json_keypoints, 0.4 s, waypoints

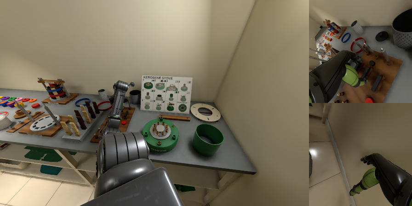R 223 -324 511, -10 -20 -97, 99 7 -12, 96, tips 15 -12 123, 21 106 124, 4 106 125, -13 107 122, -28 104 102. L 64 774 963, 1 -2 -100, 51 -86 3, 51, tips 15 -14 124, 24 -80 126, 6 -80 125, -10 -40 66, -21 -39 60. Base. Head 66 35. Camera 54 83 1437, 33 75 -57, 92 -40 0
{"right": {"points": [235.2, -300.4, 628.3, 165.8, -328.6, 518.1, 280.7, -320.2, 504.5], "thumb": [15.0, -12.1, 123.1], "index": [21.1, 105.7, 124.2], "middle": [4.0, 106.4, 125.3], "ring": [-12.5, 106.7, 121.6], "little": [-28.2, 104.4, 102.2]}, "left": {"points": [62.4, 776.8, 1082.6, 82.3, 743.6, 963.6, 45.7, 804.8, 961.7], "thumb": [15.1, -13.7, 124.4], "index": [23.8, -79.9, 125.5], "middle": [6.1, -80.1, 125.4], "ring": [-9.9, -40.4, 66.5], "little": [-21.3, -39.4, 59.8]}, "base": [0.0, 0.0, 0.000], "head": [1.157, 0.610]}

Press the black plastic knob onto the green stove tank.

{"right": {"points": [235.5, -300.5, 628.1, 166.1, -328.8, 518.0, 281.0, -320.4, 504.4], "thumb": [14.9, -12.0, 123.1], "index": [21.1, 105.6, 124.3], "ring": [-12.6, 106.7, 121.6]}, "left": {"points": [58.3, 779.9, 1074.9, 78.2, 747.4, 955.6, 40.0, 807.8, 954.2], "thumb": [15.1, -13.0, 124.4], "index": [23.8, -80.0, 125.5], "middle": [6.1, -80.3, 125.4], "ring": [-10.0, -40.8, 66.4], "little": [-21.0, -39.3, 60.1]}}
